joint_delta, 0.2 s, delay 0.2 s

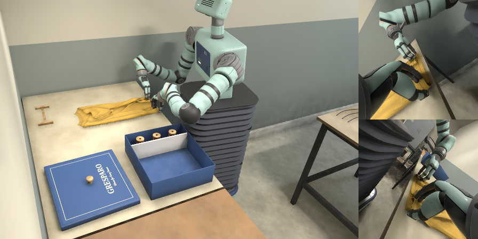R joints 12 13 5 116 114 -135 -13, 359 -164 25, 0 17 -99, 2 99 17, 30, tips 13 18 105, 18 61 105, 4 60 105. L joints 62 43 -81 125 50 -55 49, 334 -16 24, 3 -8 -100, -33 94 -9, 29, tips 12 -19 105, 18 -61 105, 3 -60 105. Torso joints 238. Base. Camera 753 1384 923, -31 -78 -55, -94 32 8

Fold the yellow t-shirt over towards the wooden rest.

R496509487496478525479500t500500500i500500500m500499500 L493495494487492514485501t500500500i500500500m500500500 B500500500
